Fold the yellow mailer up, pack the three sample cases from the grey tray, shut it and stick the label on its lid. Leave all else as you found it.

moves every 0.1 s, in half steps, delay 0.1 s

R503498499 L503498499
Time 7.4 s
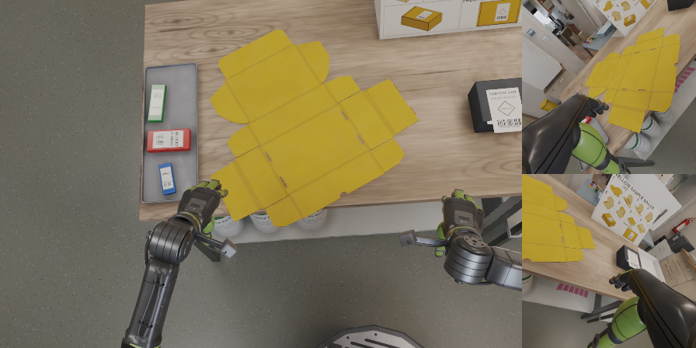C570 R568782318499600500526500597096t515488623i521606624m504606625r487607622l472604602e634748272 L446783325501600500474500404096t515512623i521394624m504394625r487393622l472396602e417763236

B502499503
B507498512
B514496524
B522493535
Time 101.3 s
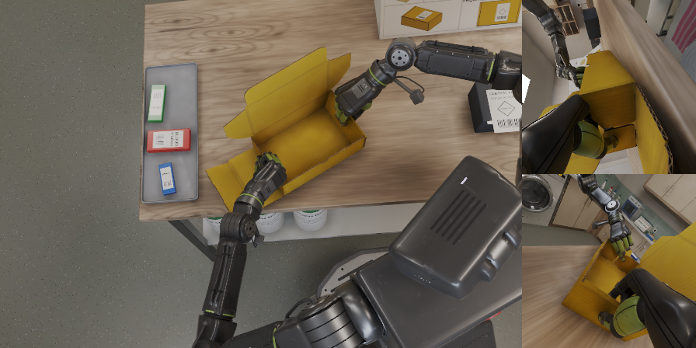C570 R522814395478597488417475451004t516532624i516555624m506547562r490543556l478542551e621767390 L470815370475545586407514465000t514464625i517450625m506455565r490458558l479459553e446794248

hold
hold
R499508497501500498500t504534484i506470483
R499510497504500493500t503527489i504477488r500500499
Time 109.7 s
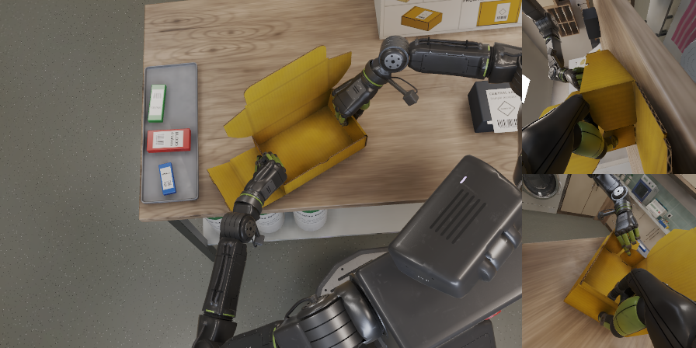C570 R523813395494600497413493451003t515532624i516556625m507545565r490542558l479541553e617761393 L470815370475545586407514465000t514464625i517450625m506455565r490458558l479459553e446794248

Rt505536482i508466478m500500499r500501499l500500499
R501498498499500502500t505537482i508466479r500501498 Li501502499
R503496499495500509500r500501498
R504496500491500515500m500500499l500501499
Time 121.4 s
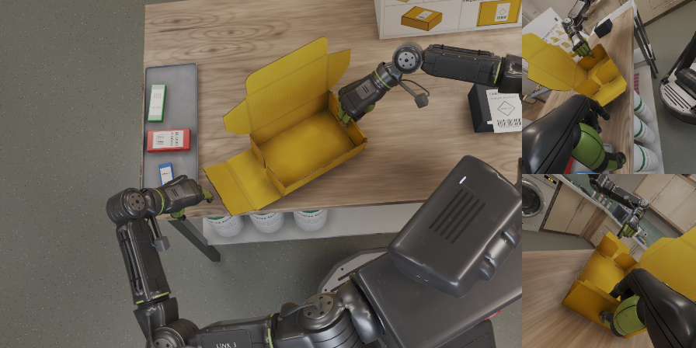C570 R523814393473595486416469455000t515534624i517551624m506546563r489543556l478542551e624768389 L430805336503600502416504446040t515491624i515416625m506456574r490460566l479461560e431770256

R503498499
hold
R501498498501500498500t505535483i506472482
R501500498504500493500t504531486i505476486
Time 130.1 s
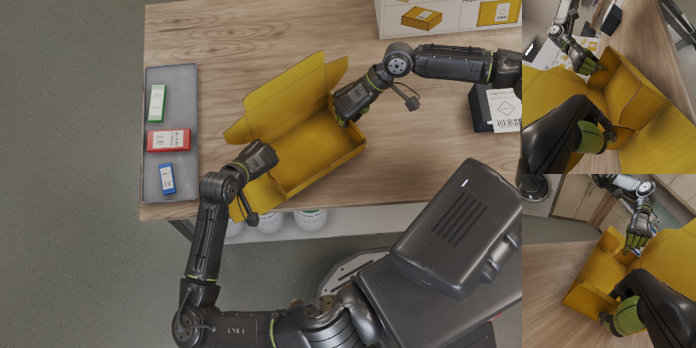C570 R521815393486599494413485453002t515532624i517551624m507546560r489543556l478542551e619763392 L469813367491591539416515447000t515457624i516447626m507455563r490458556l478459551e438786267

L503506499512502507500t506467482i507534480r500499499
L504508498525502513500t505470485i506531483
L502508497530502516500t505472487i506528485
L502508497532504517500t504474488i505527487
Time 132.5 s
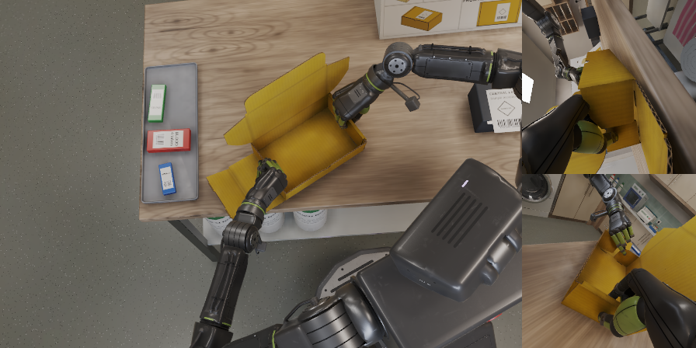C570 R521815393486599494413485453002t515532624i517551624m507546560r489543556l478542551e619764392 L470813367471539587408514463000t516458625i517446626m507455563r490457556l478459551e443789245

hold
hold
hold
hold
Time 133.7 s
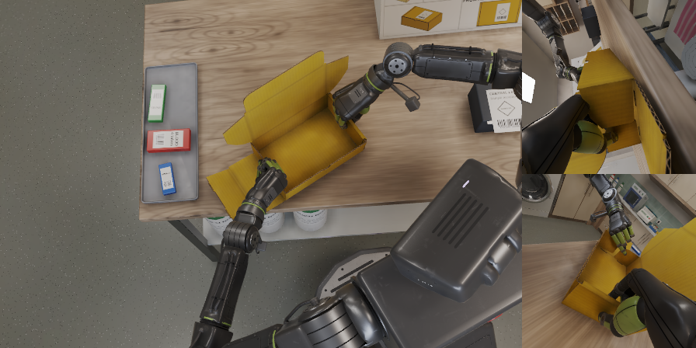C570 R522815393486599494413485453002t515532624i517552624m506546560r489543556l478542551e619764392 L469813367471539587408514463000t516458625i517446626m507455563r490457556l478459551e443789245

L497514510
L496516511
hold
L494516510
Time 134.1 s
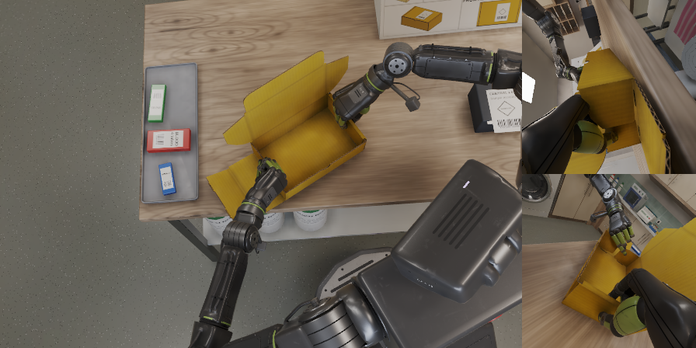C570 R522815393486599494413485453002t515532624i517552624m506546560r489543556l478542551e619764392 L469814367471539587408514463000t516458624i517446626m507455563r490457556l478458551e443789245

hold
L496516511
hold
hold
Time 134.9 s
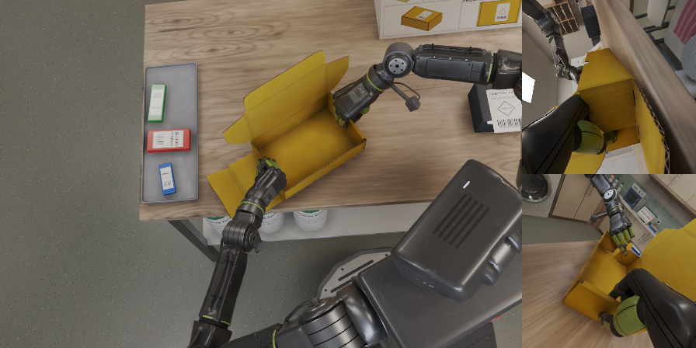C570 R522815393486599494413485453002t515532624i517551624m506546560r489543556l478542551e619764392 L469814367471540587408514463000t515458624i516445626m507455563r490457556l478458551e442789246

R501530494i502487494 L501500503t500505500i500496500
L501496503t500515500i499488499m500500503r500502504l500500502
L499492502502498501500t500526500i499477499m500500505l500501503
Rt502521493 L499488502t500527500i499475499m500503506r500502507l501503504
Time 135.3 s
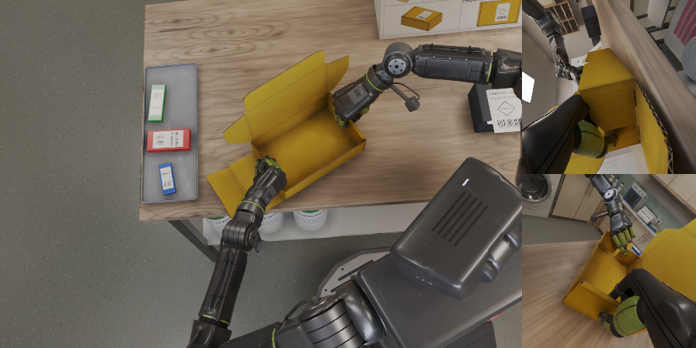C570 R521815393486599494413485453002t515532624i517551623m507546560r489543556l478542551e619764392 L469813368471540587408514463008t515468624i516436626m507456565r490458558l478459552e443789245

L499480502i499484500m500501507l501502505
L499470502t500508500m500500506r500500504l500500503
L499462502r500500502l500500503
L497460501498500499500r500500502
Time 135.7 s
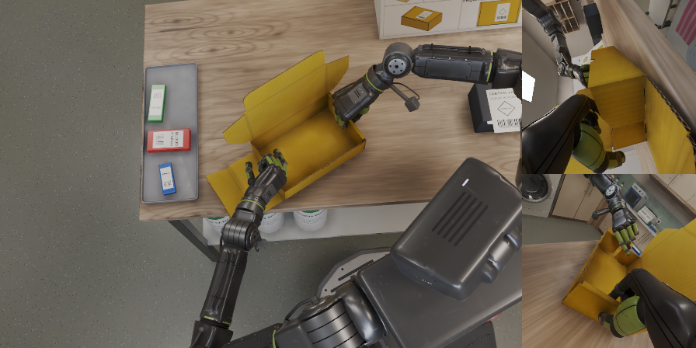C570 R521815393486599494413485453002t515532624i517551623m507546560r489543556l478542551e619764392 L469808367470539587408514462040t515491624i515415626m507457573r490459564l478461557e443789245

L486468492490500494500r500500502e490484497
L475478480478498489500l500500501e481468493
L469484474470496487500
L465486472467496485500
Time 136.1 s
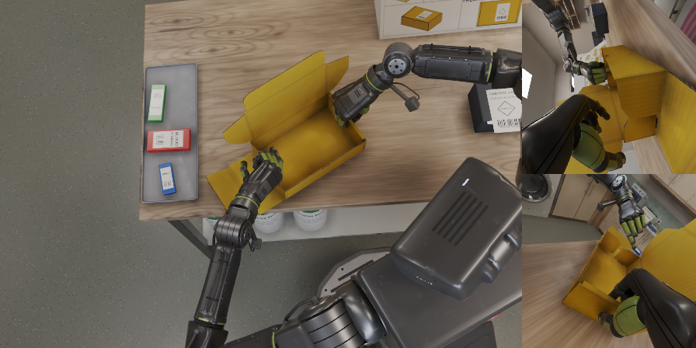C570 R521815393486599494413485453002t515532624i517551623m507546560r489543556l478542551e619764392 L466802364472550582409515460040t515491625i515415626m507456574r490459566l478461559e439783244

L465486472467496485500
L465488472469496486500
L465488472467498485500
L465488472467498485500
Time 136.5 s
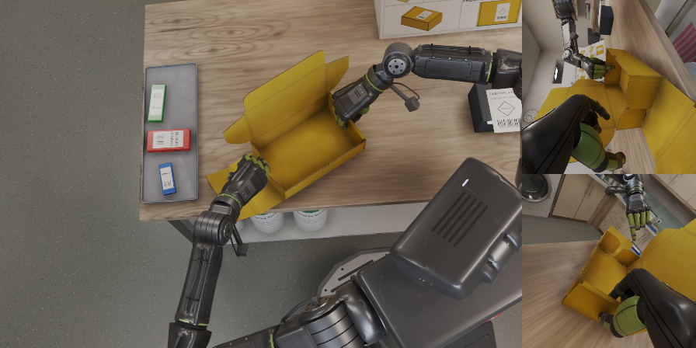C570 R521815393486599494413485453002t515532624i517551623m507546560r489543556l478542551e619764392 L459800357477571566412514454040t515491625i515415626m507456574r490459566l478461559e435774243

L465488472469496486500
L465488472469496486500
L466488475467496485500
L466490475467496485500
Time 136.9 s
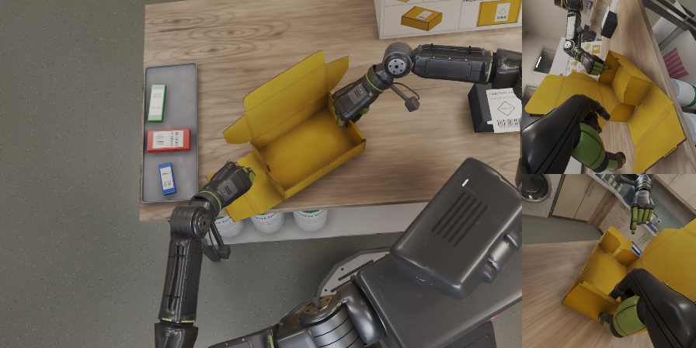C570 R521815393486599494413485453002t515532624i517551623m507546560r489543556l478542551e619764392 L452798350485587547415512449040t515491625i515415626m507456574r490459566l478461559e433769245

L466490475466498487500
L467490473466498487500
L467490473469496486500
L464492474469496486500
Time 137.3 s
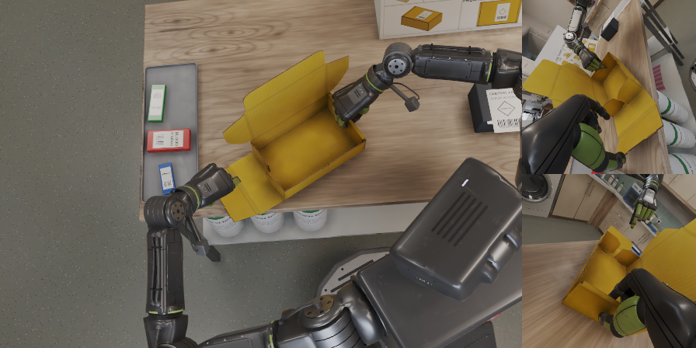C570 R521815393486599494413485453002t515532624i517551623m507546560r489543556l478542551e619764392 L445796343494597523417508445040t515491625i515415626m507456574r490459566l478461559e431768250

L462498473469496486500
L461508472474498489500
L456536469484500495500
L454558468
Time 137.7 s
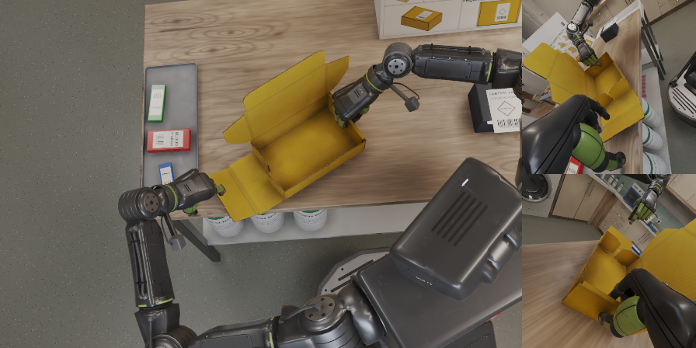C570 R521815393486599494413485453002t515532624i517551623m507546560r489543556l478542551e619764392 L437797336503600503418504443040t515491625i515415626m507456574r490459566l478461559e431768253

L468542479
L488514493
hold
hold
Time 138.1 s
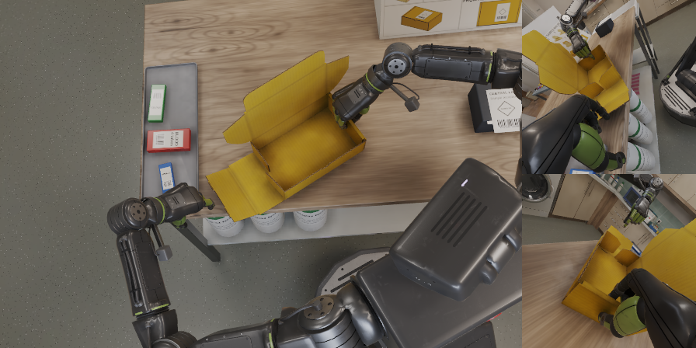C570 R521815393486599494413485453002t515532624i517550623m507546560r489543556l478542551e619764392 L431805332503600502418504443040t515491625i515415626m507456574r490459566l478461559e431768251

hold
hold
L538490527504500493500
L573482553508500486500
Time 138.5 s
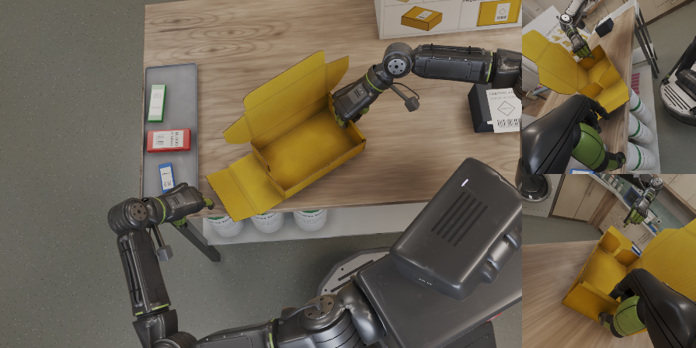C570 R521815393486599494413485453002t515532624i517550623m507546560r489543556l478542551e619764392 L434804334505600503418506443040t515491625i515415626m507456574r490459566l478461559e431769252

L587480561511500486500e503520530
L584486559510500487500e505520531
L581510555505500491500
L575536549503500495500
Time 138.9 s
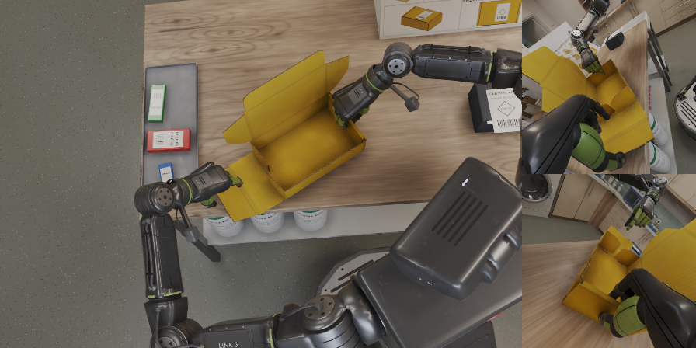C570 R521815393486599494413485453002t515532624i517550623m507546560r489543556l478542551e619763392 L453802347514599509419516444040t515491625i515415626m507456574r490459566l478461559e432774260

L554550534
L530550520
L520534514
L520516514
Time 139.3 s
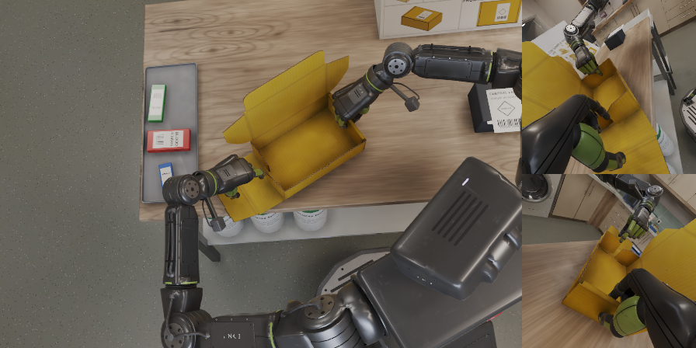C570 R521815393486599494413485453002t515532624i517550623m507546560r489543556l478542551e619763392 L462812352515598510419518444040t515491625i515415626m507456574r490459566l478461559e435781264

L521506515
L521502515
L521502515
L516500512
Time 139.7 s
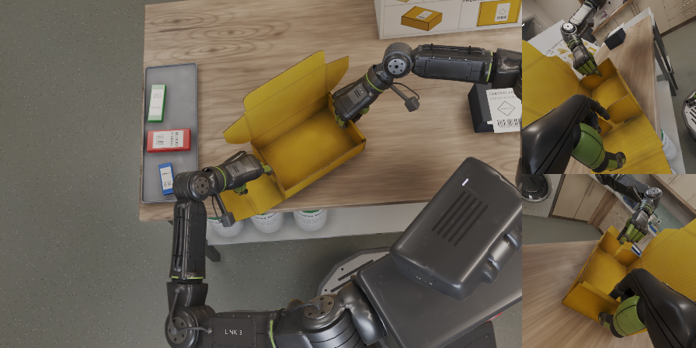C570 R521815393486599494413485453002t515532624i517551623m507546560r489543556l478542551e619763392 L467813355515598510419518444040t515491625i515415626m507456574r490459566l478461559e436782267

L505496503
L491492495
L478488487
L467480481
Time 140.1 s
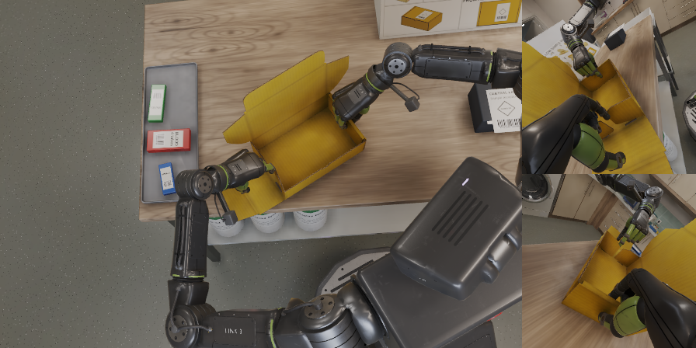C570 R521815393486599494413485453002t515532624i517551623m507546560r489543556l478542551e619763392 L465811354515598510419518444040t515491625i515415626m507456574r490459566l478461559e436782266

L455468471
L442458465
L432456457498500503500
L424462452497500505500
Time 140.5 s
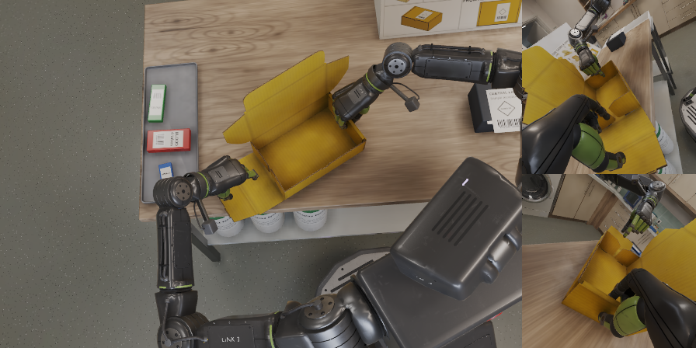C570 R521815393486599494413485453002t515532624i517550623m507546560r489543556l478542551e619763392 L453803347514599510419517444040t515491625i515415626m507456574r490459566l478461559e433775259

L417480448492500509500
L416502446488500512500
L423526450490500513500e495476474
L434540458491500511500e497484477
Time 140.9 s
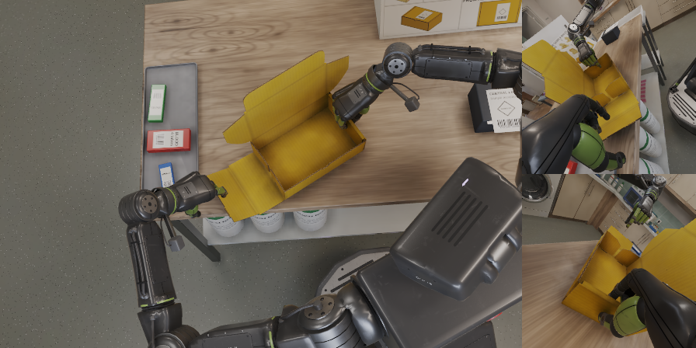C570 R521815393486599494413485453002t515532624i517550623m507546560r489543556l478542551e619763392 L435803335506600504418507443040t515491625i515415626m507456574r490459566l478461559e431769252

L462528478
L488510493
hold
hold
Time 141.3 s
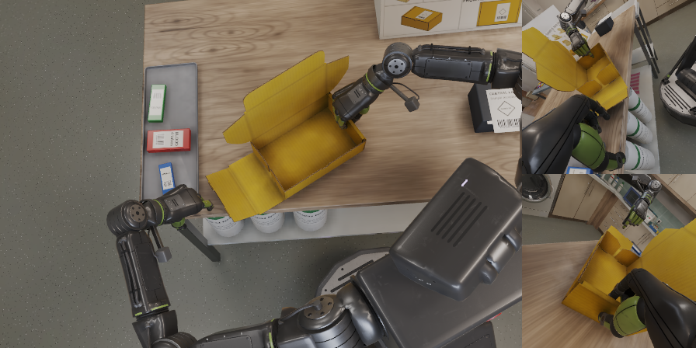C570 R521815393486599494413485453002t515532624i517550623m507546560r489543556l478542551e619764392 L430807331504600502418504443040t515491625i515415626m507456574r490459566l478461559e431768251

L506520506
L509540508
L516540512
L521528515501500498500
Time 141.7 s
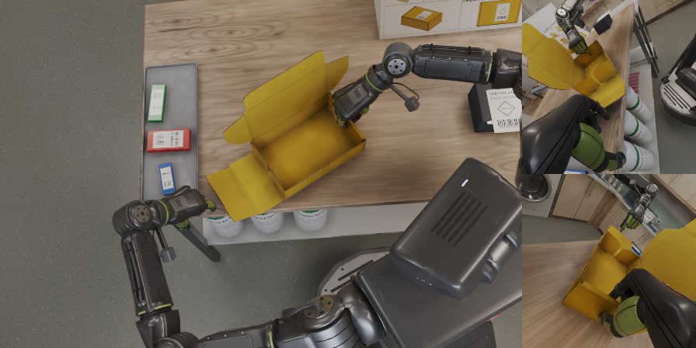C570 R521815393486599494413485453002t515532624i517550623m507546560r489543556l478542551e619764392 L432814333504600502418504443040t515491625i515415626m507456574r490459566l478461559e432771251

L530510520507500492500
L535494523510500487500
L531480523514500480500
L528474519518500473500
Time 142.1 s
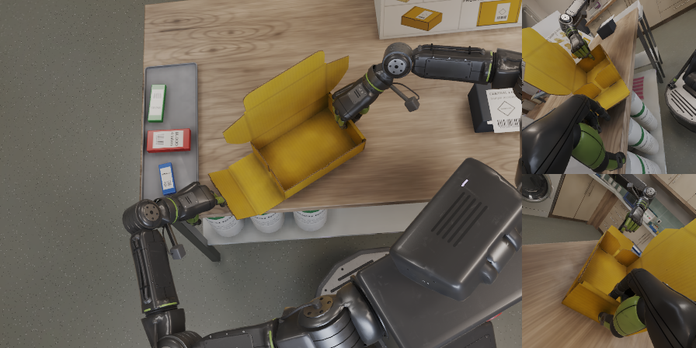C570 R521815393486599494413485453002t515532624i517550623m507546560r489543556l478542551e619764392 L439813337513599509419516443039t515491625i515418626m507456574r490459566l478461559e433774252

L527472518518500473500
L527470521517500475500i500496499
L531472523516500477500
L533474522515500479500i499496499
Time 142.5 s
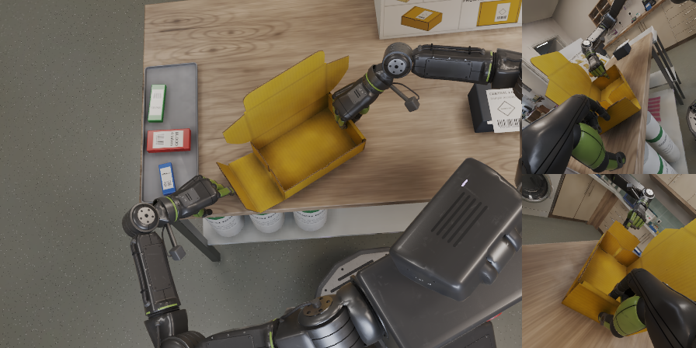C570 R521815393486599494413485453002t515532624i517550623m507546560r489543556l478542551e619764392 L446806342531592522424538447040t515491625i515416625m507456574r490459566l478461559e434777252

L537476524511500481500
L538480527510500483500
L538484527511500486500
L539488528509500489500i500498500e506512510
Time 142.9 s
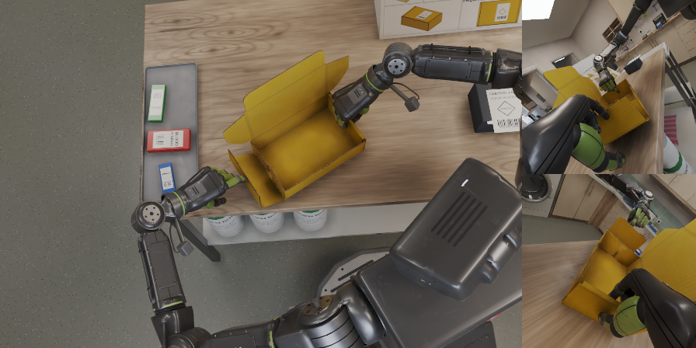C570 R521815393486599494413485453002t515532624i517550623m507546560r489543556l478542551e619764392 L454802347543585530430552451040t515491625i515415625m507456574r490459566l478461559e436781254

L542488527508500491500
L540492526506500490500i500498501
L540498526505500491500
L538500527503500495500i500499501
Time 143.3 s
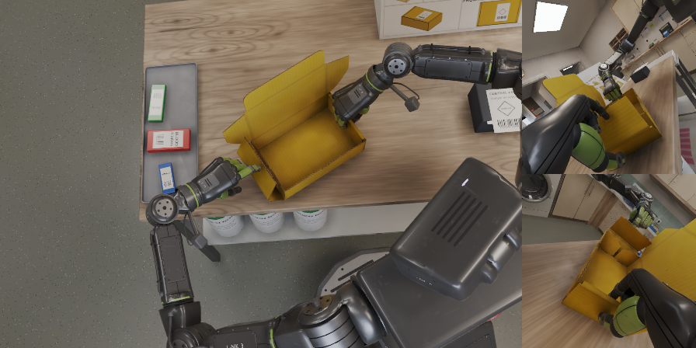C570 R521815393486599494413485453002t515532624i517550623m507546560r489543556l478542551e619764392 L463800353549580534434560454041t515491625i515414626m507456574r490459566l478461559e438785257

L536500526502500497500
L535502523i500500499
L533510522501500498500
L530518520i500500499
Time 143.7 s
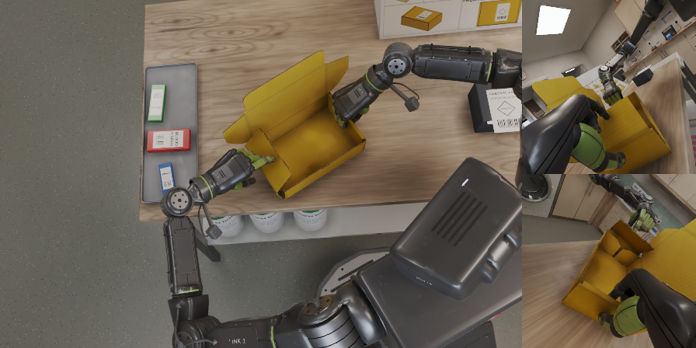C570 R521815393486599494413485453002t515532624i517551623m507546560r489543556l478542551e619764392 L471800358551579535435561455041t515491625i515414625m507456574r490459566l478461559e439788261

L527526518i500501500
L521530515
L513520510i501503501
L504508505
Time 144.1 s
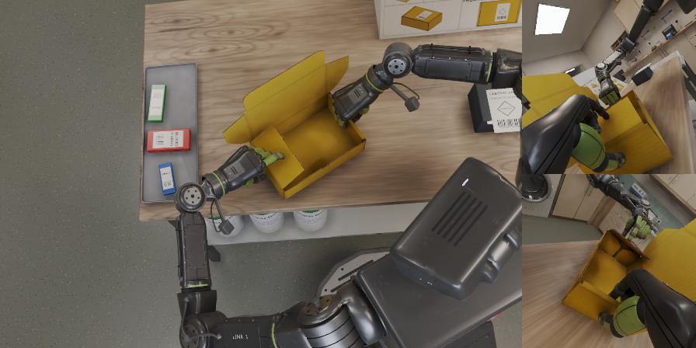C570 R521815393486599494413485453002t515532624i517550623m507546560r489543556l478542551e619764392 L475805361551579535436562455040t515491625i515415625m507456574r490459566l478461559e442791263

hold
Li500501500
L502500501t500496500i500505500
L509502508
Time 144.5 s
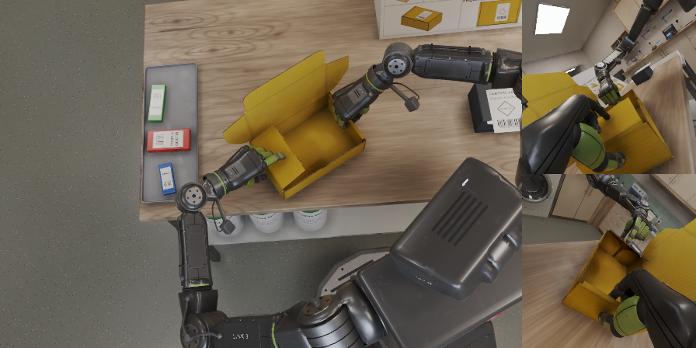C570 R521815393486599494413485453002t515532624i517551623m507546560r489543556l478542551e619764392 L476806361551579535436562455039t515490625i515416626m507456574r490459566l478461559e442791263

L517504515
L513502513498500503500t500497500i500505500
L506504506496500507500t500501500i500505500
L505508503495500509500i500505500
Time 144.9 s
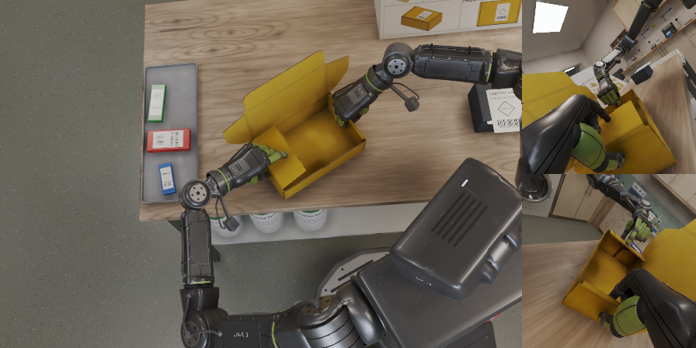C570 R521815393486599494413485453002t515532624i517550623m507546560r489543556l478542551e619764392 L477806363549580534434559454037t515491625i515421626m507456574r490459566l478461559e442791265

L502508504495500509500i500505500
L499508502495500509500i500506500
L497508501493500508500e491486499
L497506501493498508500i501507500
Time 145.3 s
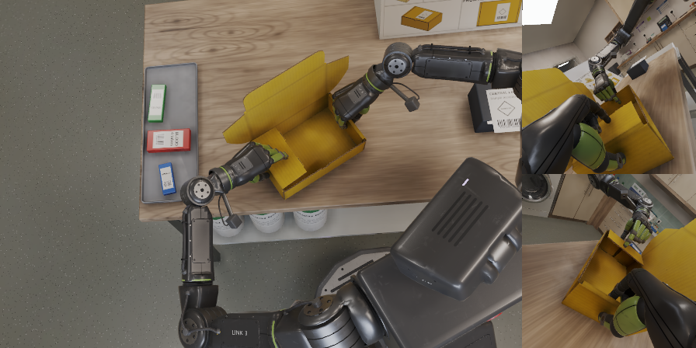C570 R521815393486599494413485453002t515532624i517551623m507546560r489543556l478542551e619764392 L478807363544585530430553452037t515492624i515423626m507456574r490459566l478461559e440789266

L496506500496500507500t500492500i501509499
L497506498496500507500t500491500m500500499r500500498l501500499
L497506498493500508500t500490499i501508498m500500498l501500498
L498504499493500508500t500492499i501508498r500500498
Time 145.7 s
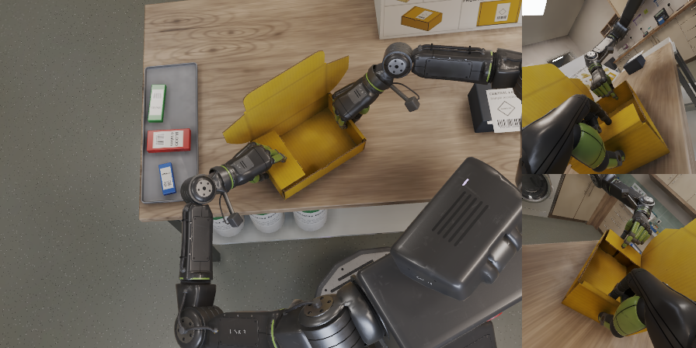C570 R521815393486599494413485453002t515532624i517551623m507546560r489543556l478542551e619763392 L477809362539588527428547449029t515487624i515428625m507456573r490459565l479461558e439787266

L497504501495500509500i501508499m500500498
L497504501495500509500t500494499r500500499
L498504499495500509500t501494500
L498504499495500509500t501493500i500507499
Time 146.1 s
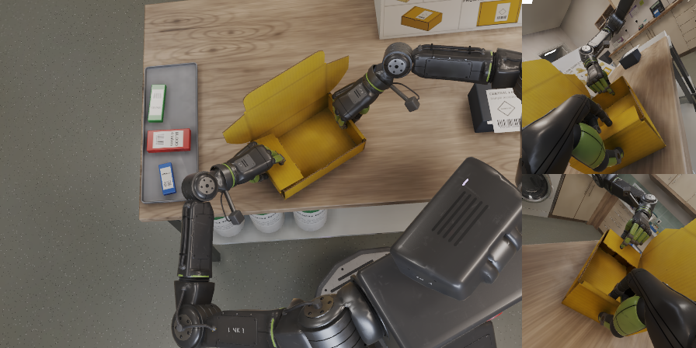C570 R521815393486599494413485453002t515532624i517551623m507546560r489543556l478542551e619763392 L476810362533591523425540448024t515483624i516431625m507456571r490460563l479461557e438786267

L498504499493500508500
L498504499493500508500
L497504498496500507500t501493499i501507499
L497504498496500507500
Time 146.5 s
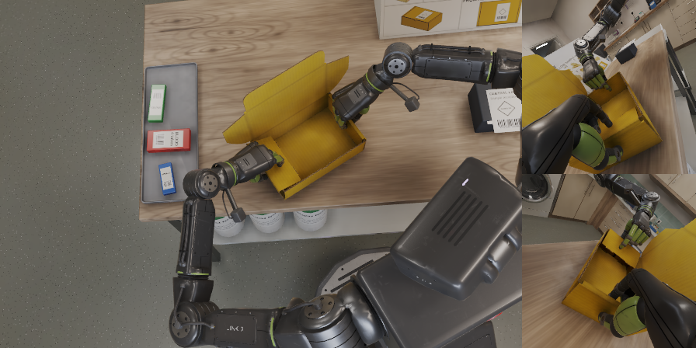C570 R521815393486599494413485453002t515532624i517551623m507546560r489543556l478542551e619763392 L475810361528594520423534446021t515481624i515433625m507457571r490460563l479461557e437784268

L496504500493500508500
L497504501493500508500i501509498
L498506499495500509500t501497500
L498506499495500509500
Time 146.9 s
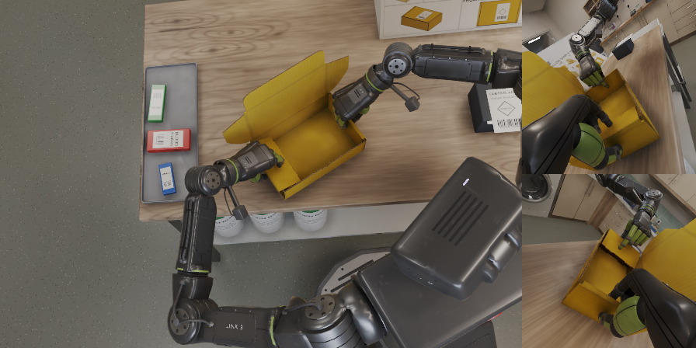C570 R521815393486599494413485453002t515532624i517551623m507546560r489543556l478542551e619763392 L475810361523596516421528445020t516479624i515432625m507457571r490460563l479461557e437783270

L497506501493500508500
L496508500494500506500
hold
hold
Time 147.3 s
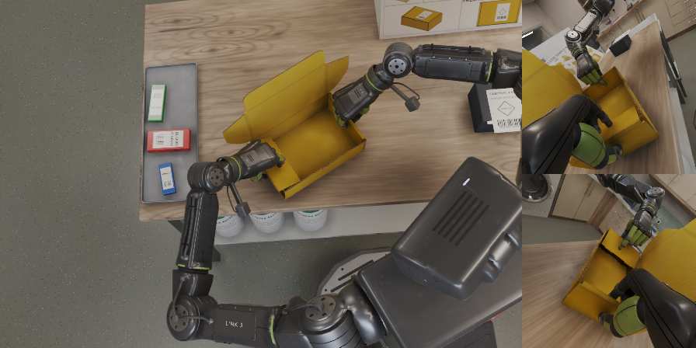C570 R521815393486599494413485453002t515532624i517551623m507546560r489543556l478542551e619764392 L475810361519597514420524445020t516479624i515432625m507457571r490460563l479461557e436782271

hold
L493512496
L491514495
L491514495
Li501511498
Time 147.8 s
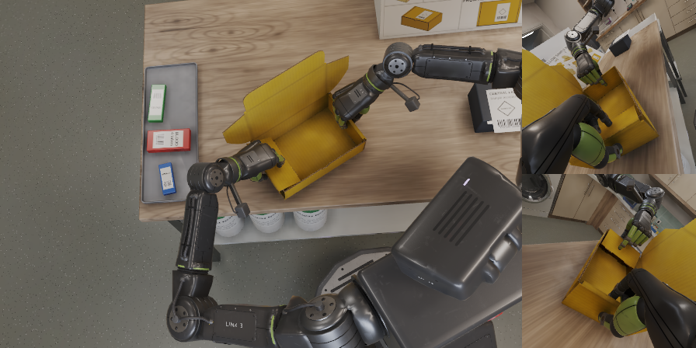C570 R521815393486599494413485453001t515532624i517551623m507546560r489543556l478542551e619764392 L475810361520597514420524445019t516478624i515431625m507457571r490460563l479461557e436782271

hold
Lt500499500
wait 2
L499512502i501506499
L506512506495500504500t501500500i500501500
L510510511t500502500i500497500
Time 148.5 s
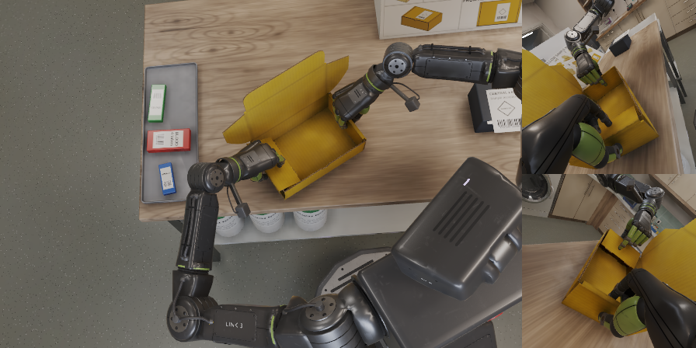C570 R521815393486599494413485453002t515532624i517551623m507546560r489543556l478542551e619764392 L476811361519597513420523444019t516478624i515432625m507457571r490460563l479461557e437782272

L512502512
L509498508499500502500
hold
hold
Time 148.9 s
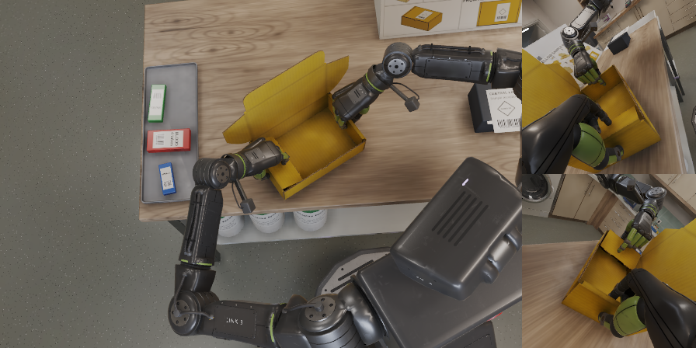C570 R521815393486599494413485453002t515532624i517551623m507546560r489543556l478542551e619763392 L477811363518598512420521444025t516482624i515428625m507457571r490460563l479461557e437783274

hold
Lt500484497i502514497m500500502r500500501l500500501
Lt501469492i504528491m500500499r500500499l500499499
Lt503458484i506537483m500500497r500500497l500500498
Lt504459484i505526488l501500498
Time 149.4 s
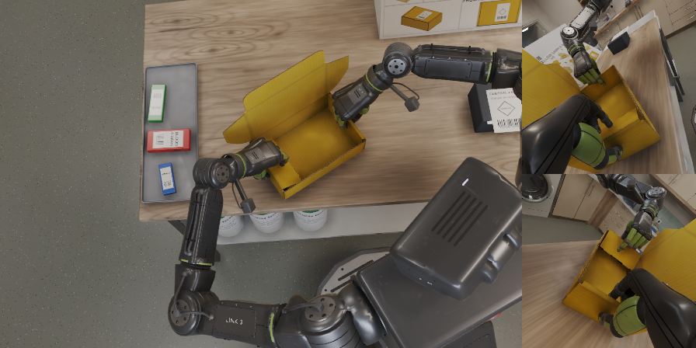C570 R521815393486599494413485453002t515532624i517550623m507546560r489543556l478542551e619763392 L477812362517598511420521444011t516477624i517444621m507457571r490460563l479461557e437782273

L507500504t504458481i502515493m500500497r500500497l501499498
L507500504m500500497r500500497l501499498
L505500503502500497500i503516492m500500497l500500498
L505502503t504462482i501518490m500500497r500499497l500500498
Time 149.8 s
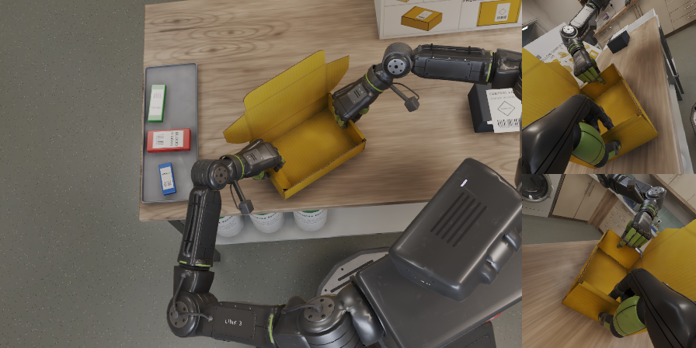C570 R521815393486599494413485453002t515531624i517550623m507546560r489543556l478542551e619763392 L476812362517598512420520444005t517472623i520447621m507456566r491460559l479460554e437782273

L505504503l500500498
L505502503i503518491m500499498l500499498
L503502502502500497500t505463482r499499499
L502504501
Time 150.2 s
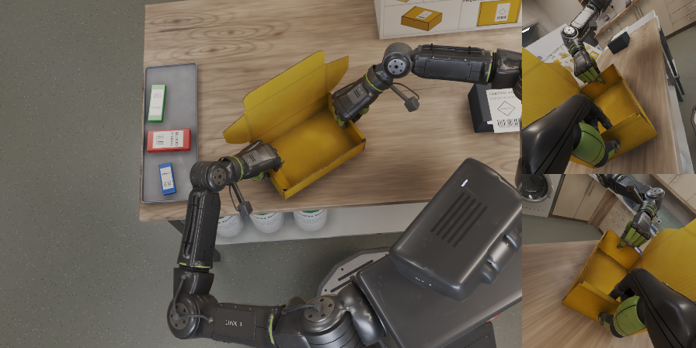C570 R521815393486599494413485453002t515531624i517550623m507546560r489543556l478542551e619763392 L476812361518598512420522444005t516471623i518446622m507456564r491459557l479459552e437783272

R503530495 L502504501t505464483i502520490r499499499l500499499
L503506499501500498500
L501506498
L498508499501500498500
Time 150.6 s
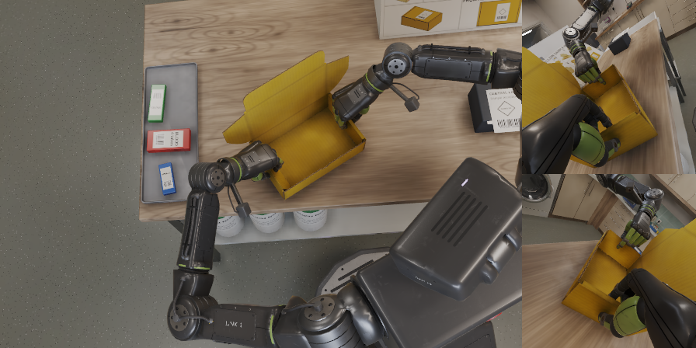C570 R521815393486599494413485453002t515531624i517550623m507546560r489543556l478542551e619763392 L475812361519597514420524444004t516469623i517445622m507455563r490458556l478458551e437783271

hold
hold
L500508500502500497500t507467484r500499500
L498508499505500491500
